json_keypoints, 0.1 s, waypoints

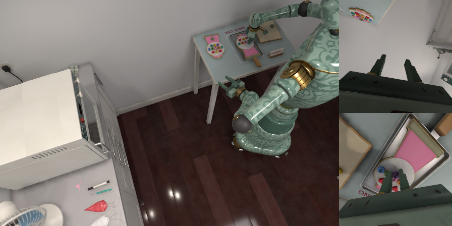R 465 -184 48, -1 0 -100, -36 93 0, 18. L 365 279 171, 97 -13 -19, 13 99 0, 52. Base. Camera 0 1020 1428, 34 -26 -91, -73 -68 -8
{"right": {"points": [465.7, -183.3, 168.3, 472.0, -201.5, 48.2, 458.1, -165.6, 48.3]}, "left": {"points": [248.5, 293.5, 194.6, 369.9, 314.1, 171.3, 360.7, 242.9, 171.2]}, "base": [0.0, 0.0, 0.000]}

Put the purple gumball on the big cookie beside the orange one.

{"right": {"points": [473.3, -149.6, 160.3, 479.7, -165.1, 40.1, 466.9, -131.7, 40.4]}, "left": {"points": [248.2, 293.2, 192.8, 369.8, 313.9, 170.9, 360.7, 242.7, 170.9]}, "base": [0.1, 0.0, 0.000]}
